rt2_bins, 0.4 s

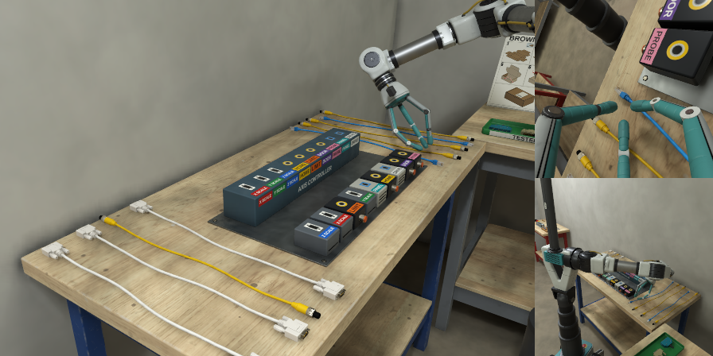R 300 -423 48, -56 43 -71, 60 -39 -70, 21, tips 0 -17 200, 15 9 199, -15 8 199. Base. Camera 534 947 532, 15 -90 -41, -99 -17 0

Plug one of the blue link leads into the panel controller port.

0 129 127 127 128 134 127 223 128 128 128 128 128 128 128 128 128 128 128 128
